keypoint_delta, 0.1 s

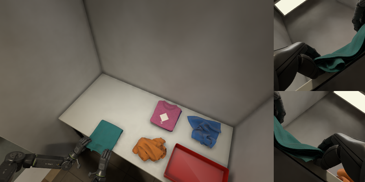R -222 1056 300, 23 34 91, 9 -94 33, 13, tips 14 30 102, 17 53 104, 3 58 104, -11 55 102, -23 57 92. L -351 1058 371, 63 34 70, -23 94 -25, 12, tips 14 -30 102, 17 -53 104, 4 -57 104, -10 -54 102, -23 -56 92. Base. Camera 1069, -1 78 62, 100 1 0

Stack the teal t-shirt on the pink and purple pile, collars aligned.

R500500500500504498500496501t499496502i500500501m500499500r500497500l500497500 L500500500499504499501496501t499505502i500500501m500502501r500503500l500503500
